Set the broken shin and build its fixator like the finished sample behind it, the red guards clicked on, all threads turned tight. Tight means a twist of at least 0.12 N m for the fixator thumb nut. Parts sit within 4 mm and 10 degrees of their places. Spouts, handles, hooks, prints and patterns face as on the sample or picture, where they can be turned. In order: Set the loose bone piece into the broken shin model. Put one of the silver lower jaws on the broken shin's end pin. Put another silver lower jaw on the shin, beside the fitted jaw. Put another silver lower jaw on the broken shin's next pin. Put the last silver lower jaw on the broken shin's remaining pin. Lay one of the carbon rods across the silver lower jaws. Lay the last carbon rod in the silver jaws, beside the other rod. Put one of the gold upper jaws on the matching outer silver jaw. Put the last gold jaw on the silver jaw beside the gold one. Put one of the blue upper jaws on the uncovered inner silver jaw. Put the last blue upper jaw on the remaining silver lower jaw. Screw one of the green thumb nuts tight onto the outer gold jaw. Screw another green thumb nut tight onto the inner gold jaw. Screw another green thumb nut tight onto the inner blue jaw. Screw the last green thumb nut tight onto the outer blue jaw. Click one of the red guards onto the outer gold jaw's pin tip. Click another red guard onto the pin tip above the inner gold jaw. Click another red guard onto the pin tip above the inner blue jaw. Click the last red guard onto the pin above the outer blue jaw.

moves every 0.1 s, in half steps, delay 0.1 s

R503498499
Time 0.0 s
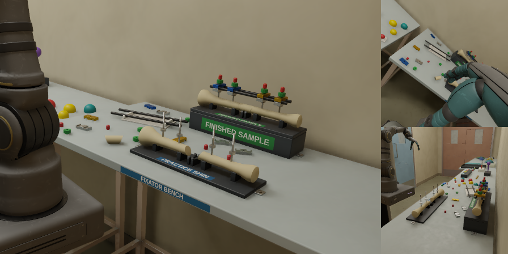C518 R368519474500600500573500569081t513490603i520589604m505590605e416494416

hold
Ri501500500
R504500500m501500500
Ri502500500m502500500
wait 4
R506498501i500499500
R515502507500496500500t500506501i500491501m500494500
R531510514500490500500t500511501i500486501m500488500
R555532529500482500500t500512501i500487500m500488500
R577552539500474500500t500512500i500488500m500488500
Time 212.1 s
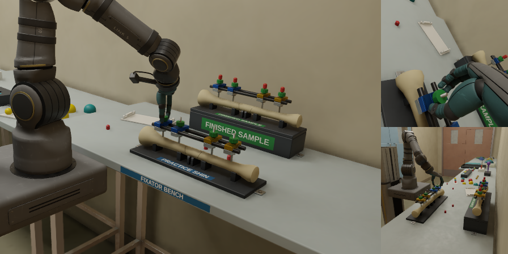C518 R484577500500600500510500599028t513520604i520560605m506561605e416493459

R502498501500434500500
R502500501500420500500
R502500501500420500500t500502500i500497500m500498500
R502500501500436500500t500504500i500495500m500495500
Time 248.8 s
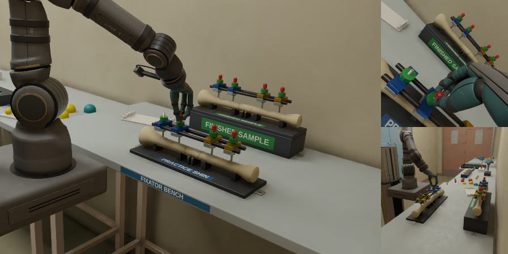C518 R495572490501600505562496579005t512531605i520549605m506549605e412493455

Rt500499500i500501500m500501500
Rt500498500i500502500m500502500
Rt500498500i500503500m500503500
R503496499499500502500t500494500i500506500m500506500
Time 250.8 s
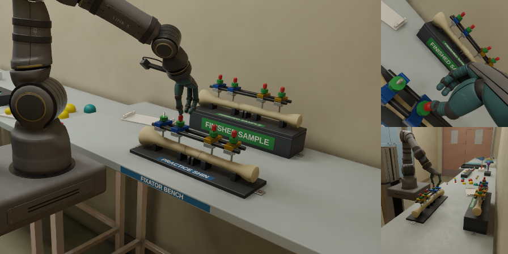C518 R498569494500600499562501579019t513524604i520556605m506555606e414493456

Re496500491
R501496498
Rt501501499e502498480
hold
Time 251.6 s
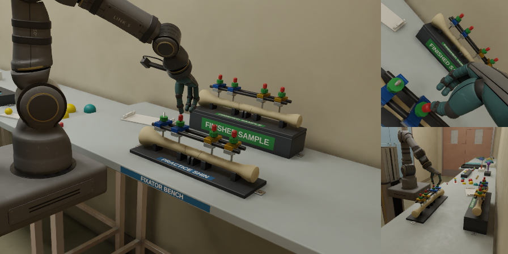C518 R498568494500600500562500579020t513523604i520556605m506555606e415493451

Re507500474
Re507502476
Re507504474
Re509504470
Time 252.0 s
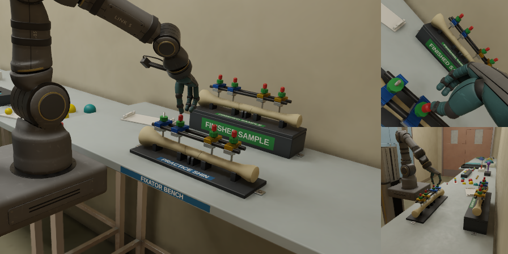C518 R498568494500600500562500579020t513523604i520556605m506555606e416494447

R501498503t500499500i500501500m500502500e510504468
R493490512t500498500e501504471
R480478525i500501500
R460480551t500499500i500501500
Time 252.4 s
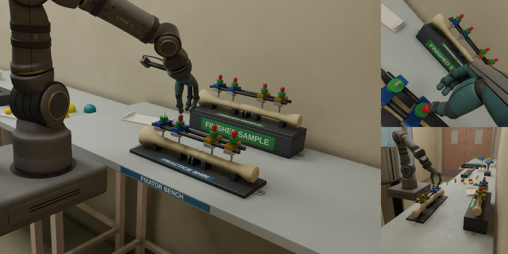C518 R498568494500600500562500579022t513522604i520556605m506557606e417494442

R438490575
R420504590
R412512592
R407518589
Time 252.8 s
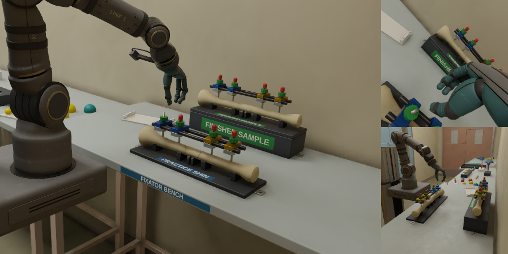C518 R488565506500600499562500579023t512521604i520557605m506557606e414495440

R404520585
R400524580
R399526574
R395530570
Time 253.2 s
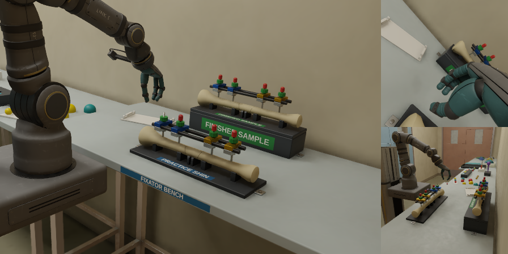C518 R470569521501600499562500579023t512521604i520557605m506557606e410495442

R392530566
R388532561
R389532557
R386534553e500498531
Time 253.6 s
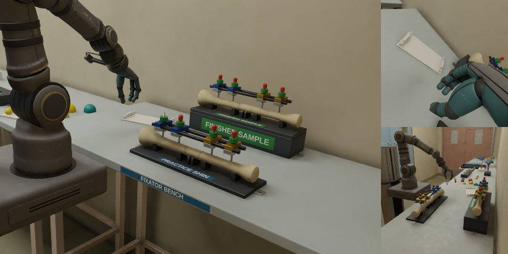C518 R450574533501600499562500579023t512521604i520557605m506557606e407494446

R385534547
R383536544
R384540537
R383542535499502502500
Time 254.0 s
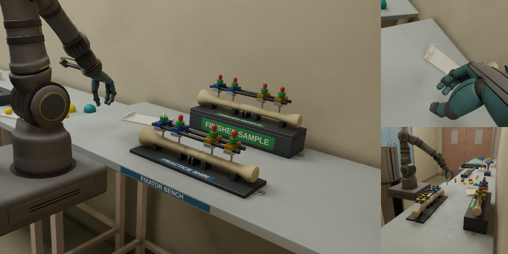C518 R429581542501600499562500579023t512521604i520557605m506557606e407494453

R384544530
R386546527
R391550523503500502500
R415548517
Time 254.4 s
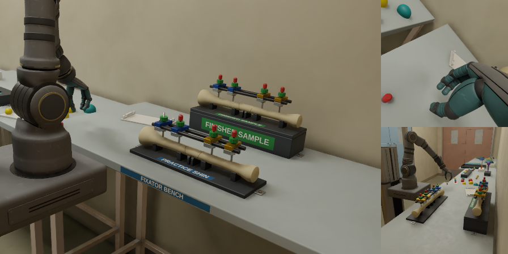C518 R407589547501600498562501578023t512521604i520557605m506557606e417495467

R444542511
R475526503
R493512500
hold
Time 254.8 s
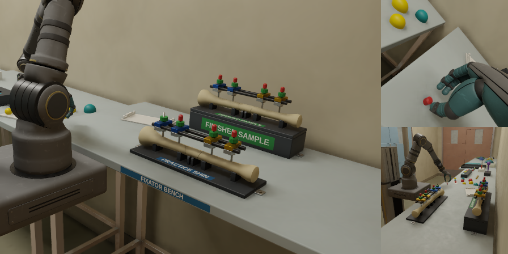C518 R395597549500600500562500578023t512521604i520557605m506557606e421500482

R503500499
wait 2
R503506499
R503514499
R503522499
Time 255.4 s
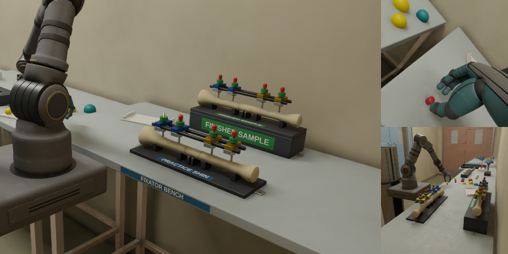C518 R395597549500600500562500578023t512521604i520557605m506557606e421500482

R501524498500498500500t500503500i500497500m500496500
R501524498t500505500i500494500m500494500
R503520499t500505500m500494500
R503512499t500505500i500494500m500494500
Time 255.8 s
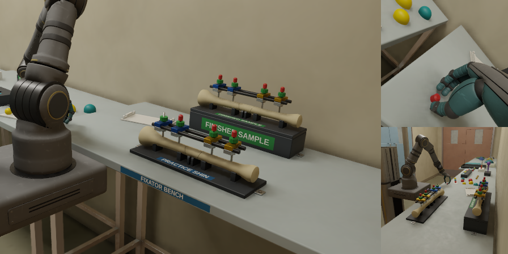C518 R395602549500600500562500579018t513524604i520555606m506554606e422502486

Rt500504500i500494500m500494500
Rt500504500i500494500m500494500
Rt500499500i500493500m500494500
Rt500503499i499498499m500498499
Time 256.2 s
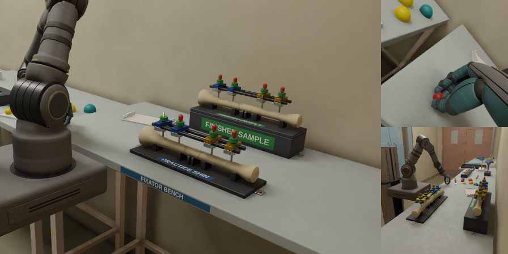C518 R395603549500600500562500579008t513528605i521548606m506547606e422502487

Rt501509497i499497498m499498498
Rt501514495i499497497m499497497
R503498499t501513496i499496498
R503486499t501511497i498495498m500495498
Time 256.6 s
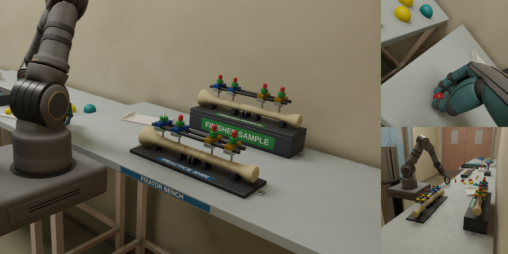C518 R395603549500600500562500579005t513529604i521547605m505546605e422502487

R507474500i498494498
R525462497500498500500t501509497
R551458493500496500500
R580456488500492500500
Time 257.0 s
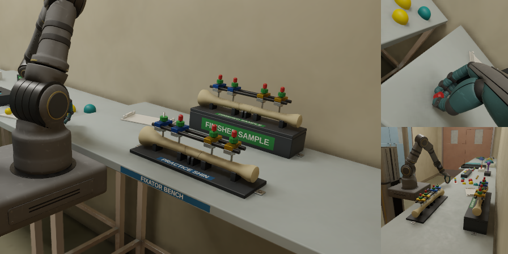C518 R396600549500600500561500579005t513530604i520547605m506546605e422500483

R601454484500490500500
R612454477500488500500
R615456472498488499500
R615456469498488499500
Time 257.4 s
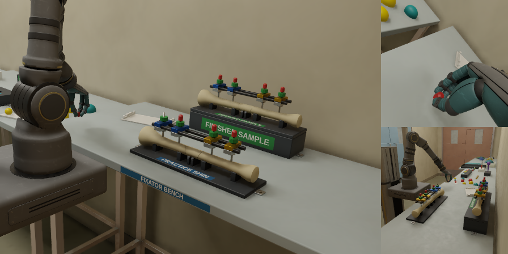C518 R412592546500600499557501582005t513529604i520547605m506546605e416494465

R614454466500486500500
R612454462502486501500
R610456454500486500500
R606458448498486499500
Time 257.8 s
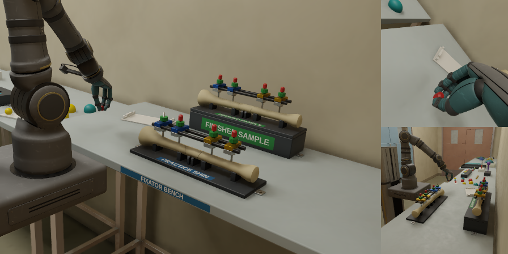C518 R433583541500600500550500587005t513529604i520547605m506546605e408494452

R607458443498486499500
R604460437500486500500
R602462431500486500500
R598462426498484499500
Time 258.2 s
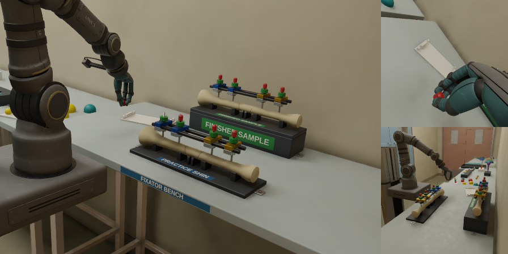C518 R452576531500600500542500591005t513529604i520547605m506546605e412494443

R594462421498484499500
R590462417498486499500e518510459
R585464413498486499500e516510463
R579468412498486499500t500510497
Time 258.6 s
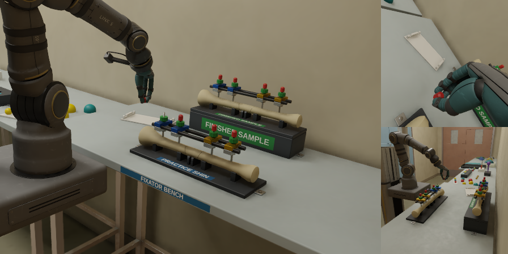C518 R469569517500600500533500594005t513529604i520547605m506546605e415496436

R570476416498488499500
R549488434498492499500
R531504456498494499500
R515520479
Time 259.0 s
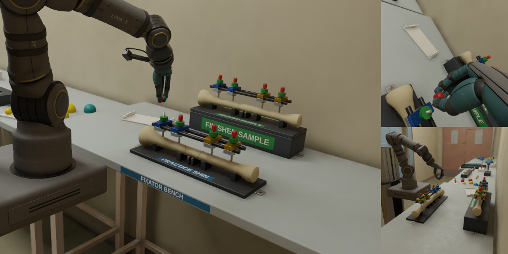C518 R482564502500600500526500597005t513529604i520547605m506546605e418498431

R509530494
R503526499
hold
hold
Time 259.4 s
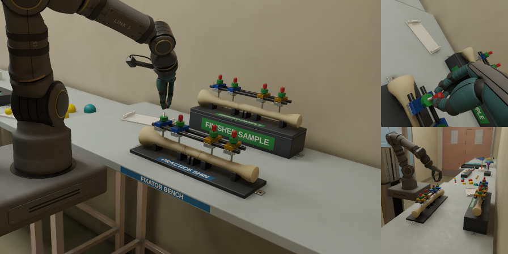C518 R484568499500600499524501597005t513529604i520547605m506546605e419497431

hold
R501500503505500499500
R502500504508500498500
R502502504511500497500
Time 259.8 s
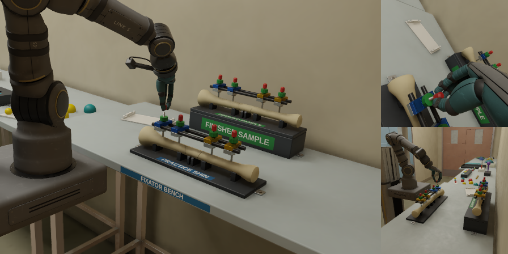C518 R484569500501600501525499597005t513529604i520547605m506546605e419498431

R502502504509500496500
R501502503507500497500
R502500501504500498500
R502504501
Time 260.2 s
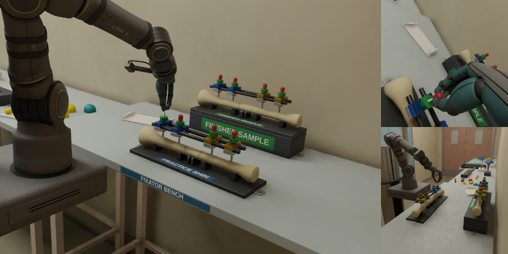C518 R484569500503600506524493597005t513529604i520547605m506546605e419499428

R502508501
R500512500
R500514500
R502514501
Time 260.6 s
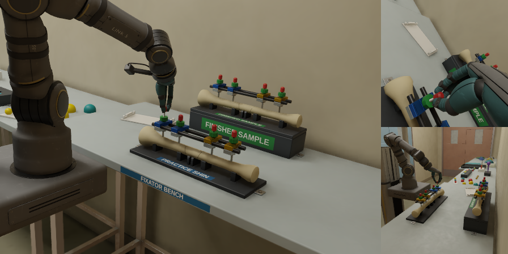C518 R484570500503600507524493597005t513529604i520547605m506546605e420499428

R502512501
R502508501
hold
hold
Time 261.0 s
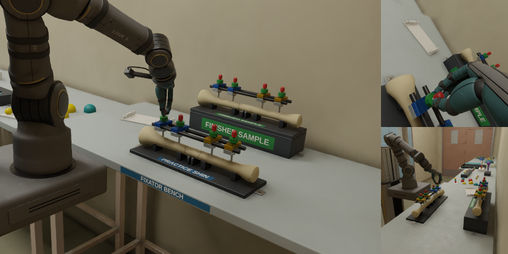C518 R484572500503600507524493597005t513529604i520547605m506546605e421499428

hold
R502502501t500505499i500497499m500498499
Rt500499500i500499500m500499500
Ri500501500m500501500
Rt500499500i499502500m500502500
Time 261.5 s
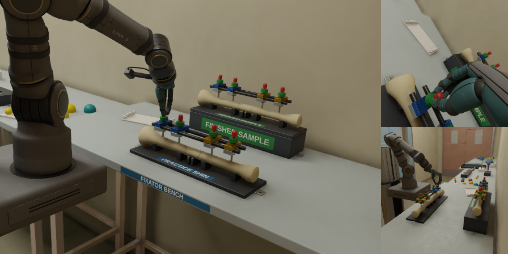C518 R484573500503600507524493597007t512528604i520547606m506546606e421499428

Rt500498500i500503500m500503500
R502498501t500497500i500503500m500503500
R501490503497500501500t500494500i500508500m500509500
R501482503493500503500t500497500i500506500m500507500
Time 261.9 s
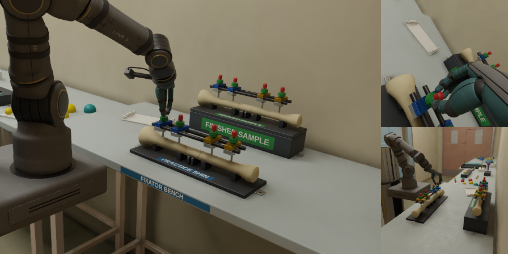C518 R484572500503600507524493597012t512525604i520551605m506550605e421499428

R503474507490500505500
R504472512488500504500i500501500m500501500
R507480523
R508492526
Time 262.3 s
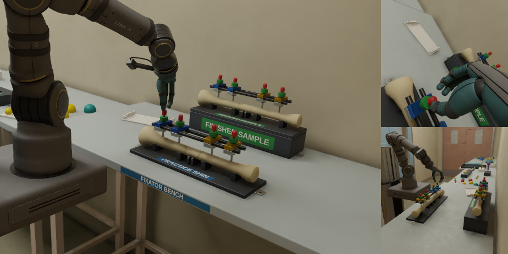C518 R484568501501600500524500597020t512523604i520556605m506556605e420497431

R506506520499500502500
R504512509
R503518502
R502518501
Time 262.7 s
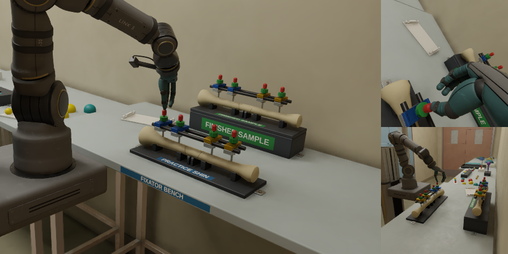C518 R485569504500600499524501597020t513523604i520556605m506556605e421496436

R502520501
R502524501
R502526501
Rt499500501
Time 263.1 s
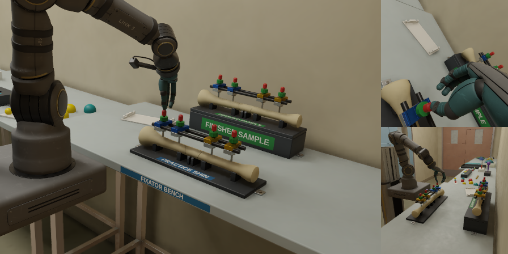C518 R485569504500600499525501597020t513523604i520556605m506556605e422496437

hold
hold
R500510500
R498492499
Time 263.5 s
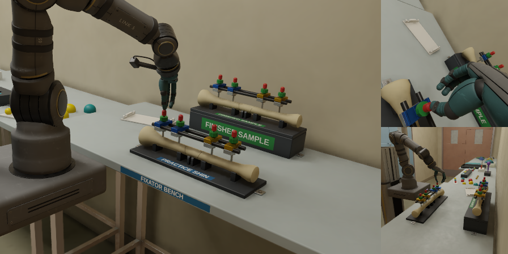C518 R485569504500600498525502597020t514523604i520556605m506556605e422496438

R496458495t498500501
R490420489t498496501i500503500m500503500
R479398473t500491500i500508500m500509500
R467400459t501488500i500511500m500512500
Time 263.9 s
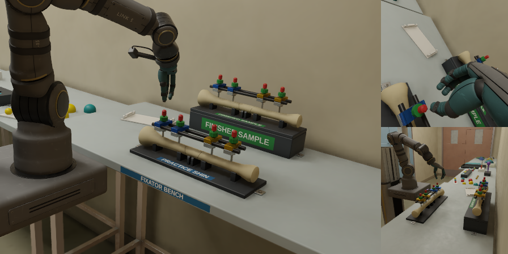C518 R484560503500600499524501597024t512521605i520558605m506558605e419497434

R458408446t501491499i500509500
R457416444
R465436453
R476456469
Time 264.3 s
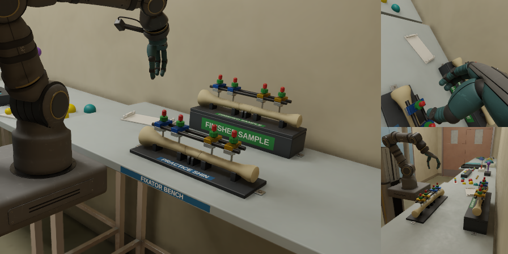C518 R477544494501600500525500597044t513511604i520568606m506568606e410501423

R488478486e483504497
hold
hold
hold
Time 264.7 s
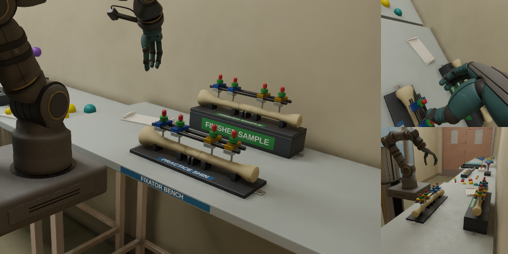C518 R474539491500600500524500597045t513511604i520568606m506568606e407503421

hold
hold
hold
hold
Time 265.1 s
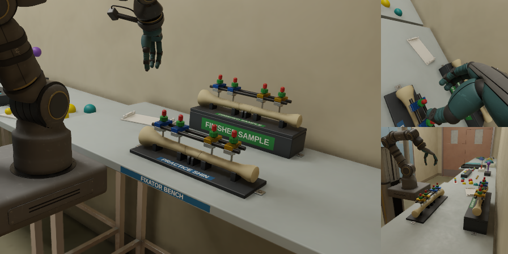C518 R474539491500600500524500597045t513511604i520568606m506568606e407503421

hold
hold
hold
hold
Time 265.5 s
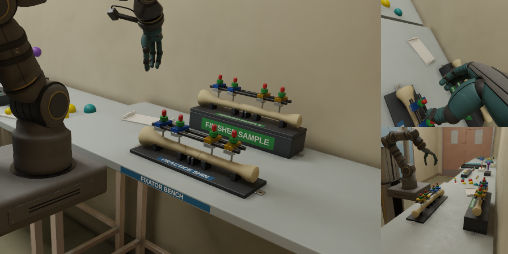C518 R474539491500600500524500597045t513511604i520568606m506568606e407503421

done
